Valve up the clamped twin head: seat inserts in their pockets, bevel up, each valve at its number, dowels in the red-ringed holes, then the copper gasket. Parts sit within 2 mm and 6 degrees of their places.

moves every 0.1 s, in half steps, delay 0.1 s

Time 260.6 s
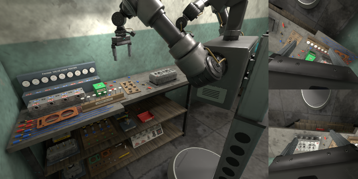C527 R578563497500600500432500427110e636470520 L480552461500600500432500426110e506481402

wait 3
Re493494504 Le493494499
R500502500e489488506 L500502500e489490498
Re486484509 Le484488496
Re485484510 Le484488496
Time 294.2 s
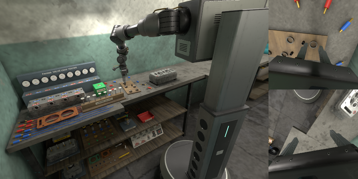C527 R644563558500600500403500524110e697465547 L469629545500600500476500597039e473520497

L500516503
L500508500
hold
hold
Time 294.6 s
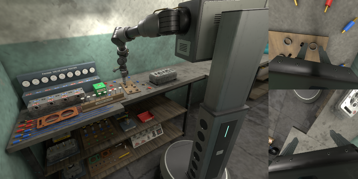C527 R644563558500600500403500524110e697465547 L469632545500600500475500597039e474523498

L500498500500498500485
hold
L500500500
hold
L500498500
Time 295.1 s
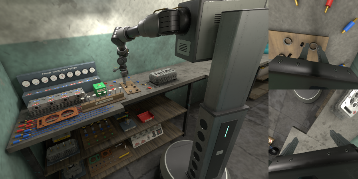C527 R644563558500600500403500524110e697465547 L469632545500600500475500597030e474523498

L500490500
L500480500500500500493
L500472500500500500504
L503468500
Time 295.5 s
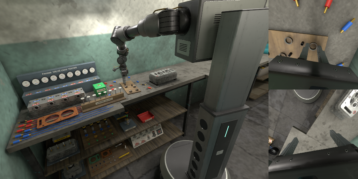C527 R644563558500600500403500524110e697465547 L468630546500600500475500597029e474522497

L510448501
L523428502
L545418504
L568422506
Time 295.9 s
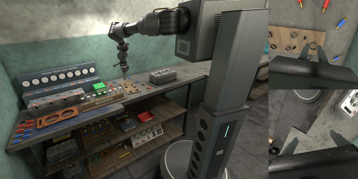C527 R644563558500600500403500524110e697465547 L471619546500600500475500597029e471515495

L590438513503496500500e509456511
L602458514506490503500
L609476515509488503500
L612486515509490503500
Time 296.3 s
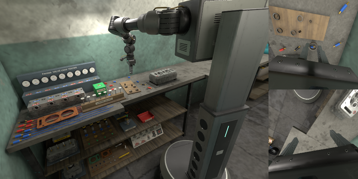C527 R644563558500600500403500524110e697465547 L489607549498600503471497596029e471506497

L614494516507492501500
L614498516506492503500e555502549
L615500515506492503500
L617498516506492503500
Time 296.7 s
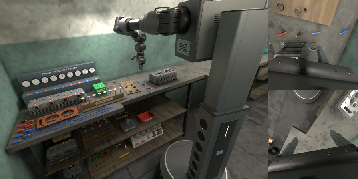C527 R644563558500600500403500524110e697465547 L511606552496600508465491593029e479507505

L615498515506492500500
L614498514507492501500
L611498514507492501500e586508548
L612498515506492503500e593502547
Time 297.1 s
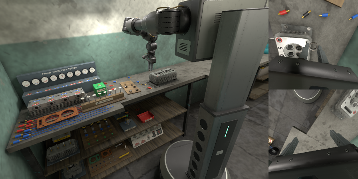C527 R644563558500600500403500524110e697465547 L534606555494599512460487591029e493509515

L614498516506490503500
L614500516509490503500
L611502517509490503500
L602506514506492503500
